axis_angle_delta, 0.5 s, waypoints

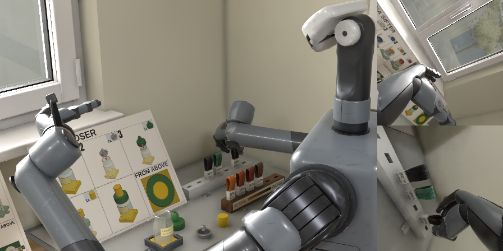R 529 -663 95, -17 -57 -80, 96 -29 1, 31, tips 17 23 123, 26 70 125, 6 71 125, -13 40 66. L 627 45 438, -4 -99 12, -97 7 25, 96, tips 17 13 122, 29 -106 123, 6 -107 125, -18 -107 121. Camera -140 1105 839, 40 -86 -33, -91 -41 -3

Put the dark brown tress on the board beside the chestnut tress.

right position: 0.0 0.0 -0.1; gripper: 2.1; thumb: 0.0 0.5 0.0; index: 0.0 -0.5 0.0; middle: 0.0 -0.5 0.0; ring: 0.0 0.0 0.0
left position: 0.0 0.0 0.0
